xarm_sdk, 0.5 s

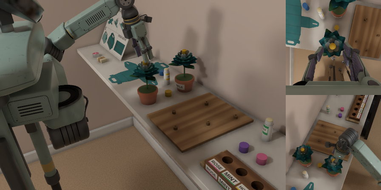R 556 331 233, 22 8 -97, 36 -93 0, 58. Camera 316 -689 633, 19 85 -49, 96 -26 -9
arm.set_servo_cartesian([556.2, 330.8, 232.6, 179.9, -13.3, 20.9])
arm.set_gripper_position(412)

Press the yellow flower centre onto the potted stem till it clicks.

arm.set_servo_cartesian([493.3, 267.3, 248.4, 179.7, -19.7, 20.5])
arm.set_gripper_position(427)
